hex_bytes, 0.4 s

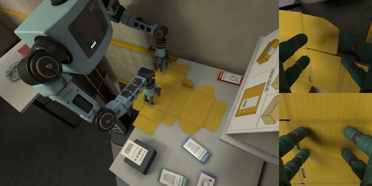R -104 836 498, 1 100 0, 54 0 84, 48, tips 19 -32 131, 19 32 131, -19 32 131, -19 -33 131. L -37 817 715, -12 93 -35, 51 36 78, 48, tips 19 32 131, 19 -32 131, -19 -32 131, -19 32 131. Base. Camera 854, -19 82 54, 98 22 0

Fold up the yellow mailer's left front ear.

80080080080080080092A8008008008008008008007F47FC80080D7FE821834932800800800912800800800800800800800800800800800800800800800
